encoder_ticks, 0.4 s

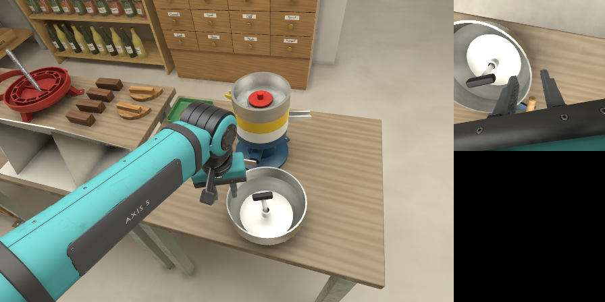R joints 22 -2 107 0 74 -37, 589 -209 148, 0 0 -100, -26 97 0, 34. Camera 274 -343 721, 60 20 -78, 18 -98 -12
2294,2025,3270,2047,2894,1633,34

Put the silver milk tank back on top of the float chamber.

2295,2029,3281,2052,2883,1630,34
